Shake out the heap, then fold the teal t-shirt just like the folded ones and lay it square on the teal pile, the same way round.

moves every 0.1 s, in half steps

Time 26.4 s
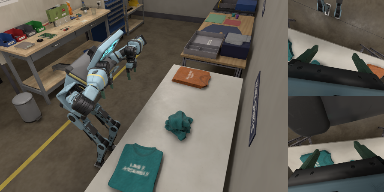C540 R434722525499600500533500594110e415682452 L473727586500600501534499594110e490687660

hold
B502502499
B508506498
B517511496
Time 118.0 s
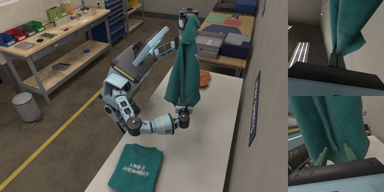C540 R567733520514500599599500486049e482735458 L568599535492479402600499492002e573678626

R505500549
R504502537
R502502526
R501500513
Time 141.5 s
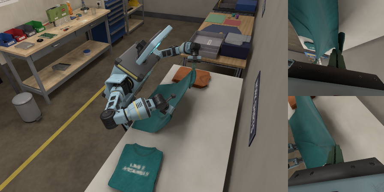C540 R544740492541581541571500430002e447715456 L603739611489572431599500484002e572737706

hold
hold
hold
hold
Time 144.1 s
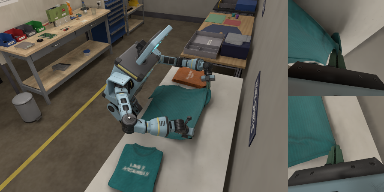C540 R579782474549581532582469452002e475728458 L639780594499575434588469464002e582755680

R544540475490498490500 L545538478500500486500
R545538478490498490500 L545536478499500487500
R545536478490500490500 L548536477498500486500
R546534476489500492500 L548536477499500484500
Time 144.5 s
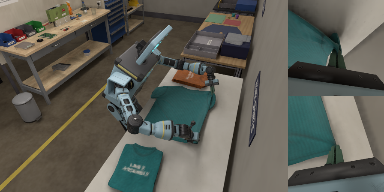C540 R589791469555579527580460455002e484734461 L649788588506574433584460463002e584757671

R546532476490502490500e537514516 L549534475499500484500
R545532478489502488500 L550532477498498486500
R539528479491502489500 L545528478498498486500
R534522482491502491500 L538522480499498487500
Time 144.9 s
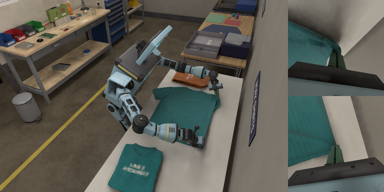C540 R599798464561577520576451458002e491738465 L659795583514572432579451464002e585758661

R525514488495502494500 L528514488499498492500
R515510493496502495500 L517510493499498494500
R506504495
L501500498
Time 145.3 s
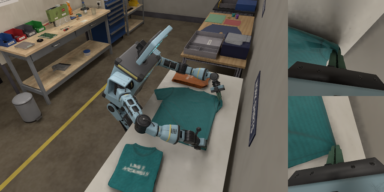C540 R603800462564575517574447459002e494740467 L663798581518571432577447465002e586758656

hold
hold
R500500500
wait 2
R499496502 L499494502
R496490502 L494488505e500496517
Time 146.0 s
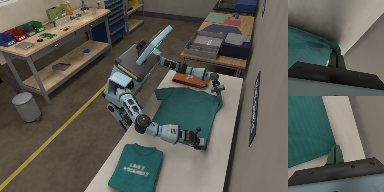C540 R603800462564575517574447459002e494740467 L663797581518571432577447465002e586758657

R491482503 L486480510e498496530
R485474507 L481472513
R480472511 L476470517
R476474513 L472470519497500500500
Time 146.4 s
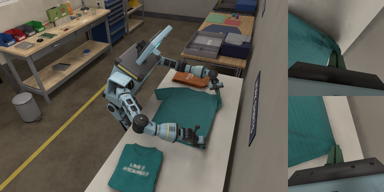C540 R600795464564575517574447459002e490736464 L659792584518571432577447465002e585757664

R474478513 L466474520
R470484515 L464480524498500499500
R467486516 L463484525
R464488516 L458486525
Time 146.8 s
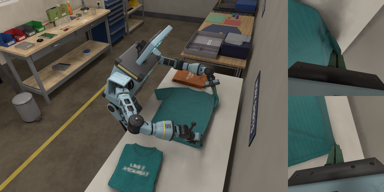C540 R593791467564575517574447459002e483733460 L651787589519570431577446466002e582758675

R461490517498498499500 L457488524501500498500
R461494517 L457492526500500497500
R461498517500500497500 L458498525
R463500518 L458504522498502499500
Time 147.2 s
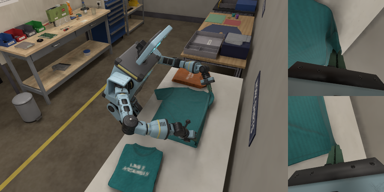C540 R585790471564575517574445460002e474731458 L642785594520570431577445467002e577759686

R464506516500500497500 L458508522500502497500
R464512516e470494494 L458514522500500497500
R464516516498500499500 L459520520500500497500
R465516515497500498500 L460522519498500496500e474492541
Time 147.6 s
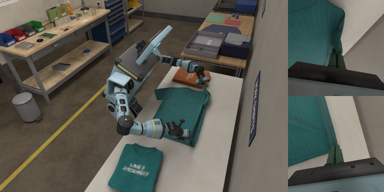C540 R577792474566574516573444460002e467730456 L632788599521569431576444467002e571759696

R468520514 L463524518
R471520514500500497500 L466528518
R472526512 L468532514500502497500
R473528511 L472534512
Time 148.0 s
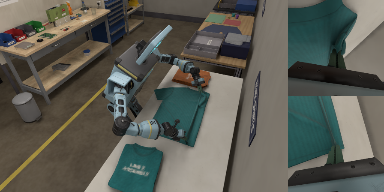C540 R570796478567573516572443461002e461732456 L625794603522568430574442467002e566757703

R478528507500500497500 L478534511
R483528507 L480532508
R489520505 L485524507
R493512503 L492516504
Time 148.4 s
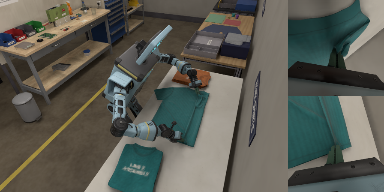C540 R566802479568572516571442461002e458734456 L620801605522568430574442467002e563758706

L496508502498500499500
L500502500
hold
hold
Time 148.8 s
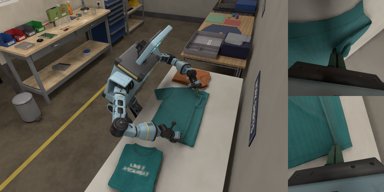C540 R565803479568572516571442461002e458734456 L620802605522567429574441467002e562758706

R500498500500500500524 L500500500500500500524
L500496500
R500496500
R498494499 L499494502
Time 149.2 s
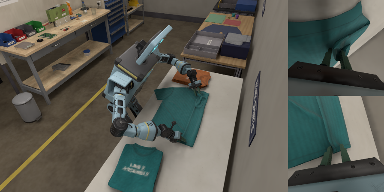C540 R566802479568572515571442461026e458734456 L620801605522567429574441468026e562758706

R494492498 L499490504
R491484496 L498482510
R480468493 L492470521
R469456495499500502505 L487458532503498500503
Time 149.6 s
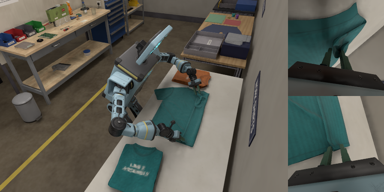C540 R563798478568572515571442461026e454732456 L619797608522567429574441468026e561754709

R457450506499502512500 L477454540511496505500
R447452517500504522505 L465454546519494511505
R438454523499506526500 L457454551524492512500
R431458525499508529504 L451456549524492512504
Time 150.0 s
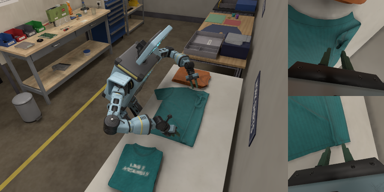C540 R552787481558580513577451459036e446727455 L612787618521576439579450464032e559740717

R433456526499508529500 L454456538524492512500
R435456528499506529500e487472501 L458454529525492513503
R437454527497504529500e494476501 L462450523525492510500
R439452528495504531503e501478498 L464448516524494507503
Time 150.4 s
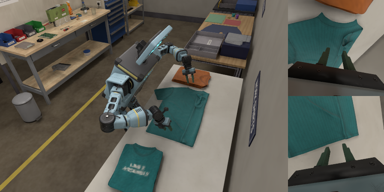C540 R537777487540591509583467456040e442722456 L603777625518588455585463462039e559732719

R439452531495504531500e513482499 L466444510524494507500
R443452533494504530500e521480498 L468444507523494509500
R450454533495504528500 L473448501521494508500
R459460527496504524500 L479456495517496507503
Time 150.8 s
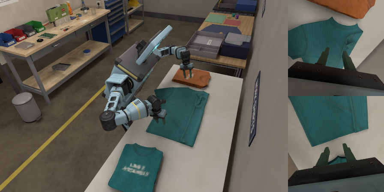C540 R525766493520598504587484454043e445717456 L596764627515595472588474460042e566737712

R470470518497502518500 L487466494514498505500
R482482512499502512500 L492478494508500503500
R493492507 L495490497504500501500
R498498503499500502500
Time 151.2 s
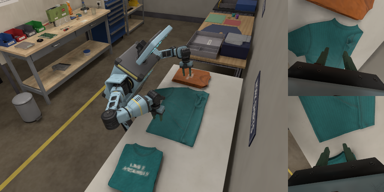C540 R520762496512599502588491453043e448715455 L594759626513597479589479460045e572739706

hold
hold
L508504496499500502500
L516510491
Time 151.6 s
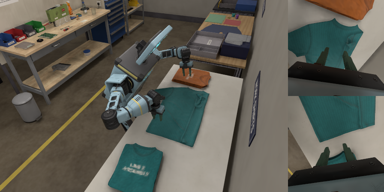C540 R520762496511599502588491453043e448715455 L594759625513597479589479460045e572739705

L529520483
L540528477500502500500
L552534471
L559538468
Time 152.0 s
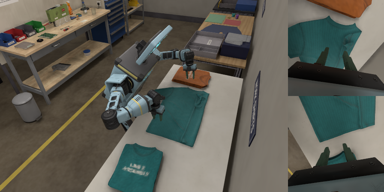C540 R520762496511599502588491453043e448715455 L603765621512597479589480459045e575744700

L562540467500502500500
L562540467
L561540465498502499500
L560540466
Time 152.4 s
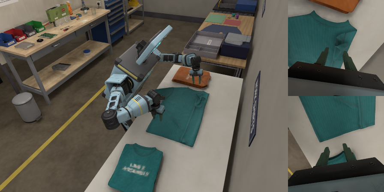C540 R520762496511599502588491453043e448715455 L616774613512597478588480457045e579749690

L555536470
L547530474500502500500
L533522481
L521512488
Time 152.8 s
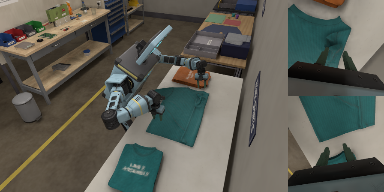C540 R520762496511599502588491453043e448715455 L626781608511597478588480456045e582752682

L511504495
hold
hold
L501504496502500501500
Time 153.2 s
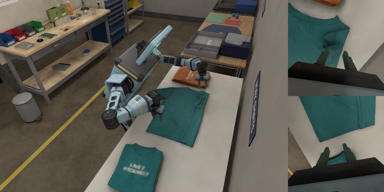C540 R520762496511599502588491453043e448715455 L628782607511597478588480456045e582752681

L501508488503500502503
L504516476509498504500
L507524469513498506505
L507534466516500509500
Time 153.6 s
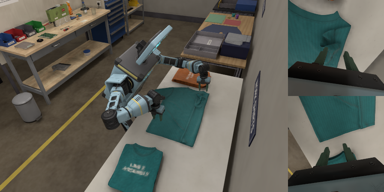C540 R520762496511599502588491453043e448715455 L629786602508599486589487456051e585753674

L507540469518500510504
L503542475518498510500
L500544483516498509500
L500546490511500505500
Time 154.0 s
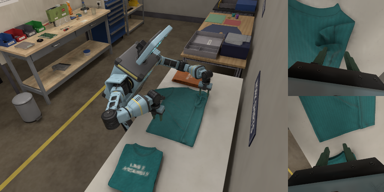C540 R520762496511599502588491453043e448715455 L629795597500600499589499455055e587754662

L502548494
L501546496
L500542497
L500530500500498500500
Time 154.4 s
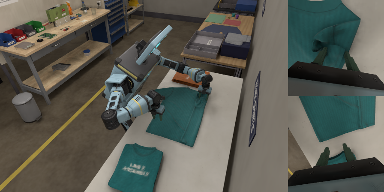C540 R520762496511599502588491453043e448715455 L630804596500600500589499455055e586758660

L500518500
L500518500500500500497
L500516500501500498496
hold
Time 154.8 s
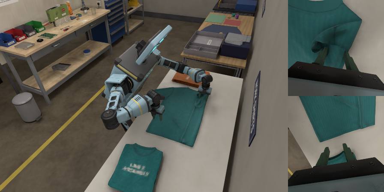C540 R520762496511599502588491453043e448715455 L629805596499600500590501456051e586758659

L501516498500500497503
hold
hold
hold
L500506500
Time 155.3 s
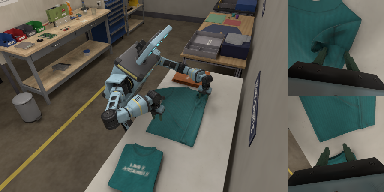C540 R520762496511599502588491453043e448715455 L630805596499600500590501455054e586758659

L500498500
hold
L500500500
hold
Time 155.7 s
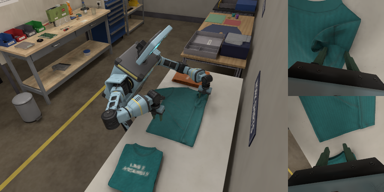C540 R520762496511599502588491453043e448715455 L630804596500600500590500455054e586758659

hold
hold
L500502500500500500491
hold
hold
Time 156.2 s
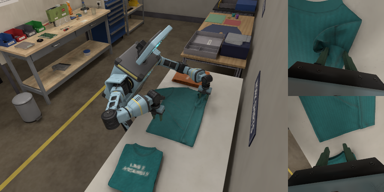C540 R520762496511599502588491453043e448715455 L629804596500600500590500455045e586758659

hold
L500500500498500499493
hold
hold
